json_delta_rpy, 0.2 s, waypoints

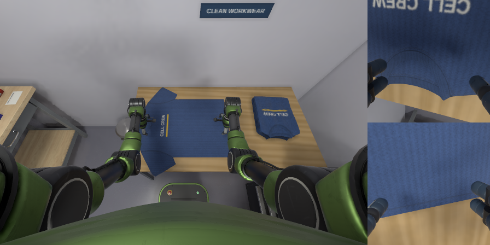R 551 -268 107, 23 1 -97, 97 1 23, 99, tips 0 -58 145, 12 58 147, -12 58 147. L 546 255 105, 23 0 -97, -97 0 -23, 98, tips 0 58 145, 12 -57 146, -12 -57 146. Base. Head 0 62. Camera 98 0 1003, 47 0 -88, 0 -100 0

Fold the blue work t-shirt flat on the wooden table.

{"right": {"position": {"x": -21.0, "y": -16.1, "z": -12.7}, "rotation": {"roll": -0.1, "pitch": -0.1, "yaw": 0.0}, "grip": 0.69, "thumb": {"thumb_x": 0.0, "thumb_y": 5.0, "thumb_z": 0.0}, "index": {"index_x": 0.0, "index_y": -9.0, "index_z": 0.0}, "middle": {"middle_x": 0.0, "middle_y": -9.0, "middle_z": 0.0}}, "left": {"position": {"x": -21.0, "y": 13.0, "z": -12.7}, "rotation": {"roll": 0.1, "pitch": 0.0, "yaw": 0.0}, "grip": 0.66, "thumb": {"thumb_x": 0.0, "thumb_y": -9.0, "thumb_z": 0.0}, "index": {"index_x": 0.0, "index_y": 9.0, "index_z": 0.0}, "middle": {"middle_x": 0.0, "middle_y": 9.0, "middle_z": 0.0}}, "head": {"pan": -0.1, "tilt": 0.0}}
